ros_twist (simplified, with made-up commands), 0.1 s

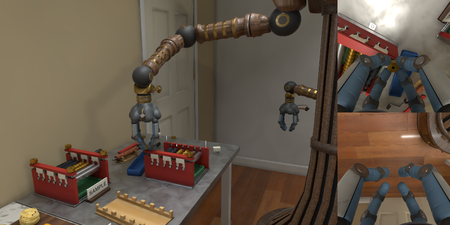R 421 -357 725, 0 -1 -100, 32 95 -1, 31, tips 0 -25 178, 26 0 179, 0 26 178, -26 0 179. L 296 822 911, 0 0 -100, -20 98 0, 21, tips 0 19 181, 21 0 180, 0 -22 181, -20 0 180. Base. Camera -685 1362 1309, 81 -54 -23, -56 -83 -3

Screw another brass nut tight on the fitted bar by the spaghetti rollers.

right_twist: {linear: {x: 0.000, y: 0.000, z: 0.000}, angular: {x: 0.00, y: 0.00, z: 0.00}}
right_gripper: {position: 0.031}
right_thumb: {thumb_x: 0.000, thumb_y: 0.000, thumb_z: 0.000}
right_index: {index_x: 0.000, index_y: 0.000, index_z: 0.000}
right_middle: {middle_x: 0.000, middle_y: 0.000, middle_z: 0.000}
right_ring: {ring_x: 0.000, ring_y: 0.000, ring_z: 0.000}
left_twist: {linear: {x: 0.000, y: 0.000, z: 0.000}, angular: {x: 0.00, y: 0.00, z: -1.78}}
left_gripper: {position: 0.006}
left_thumb: {thumb_x: 0.000, thumb_y: -0.037, thumb_z: -0.022}
left_index: {index_x: -0.039, index_y: -0.001, index_z: -0.031}
left_middle: {middle_x: -0.002, middle_y: 0.042, middle_z: -0.030}
left_ring: {ring_x: 0.040, ring_y: 0.001, ring_z: -0.032}
cmd_vel: {linear: {x: 0.000, y: 0.000}, angular: {z: 0.00}}
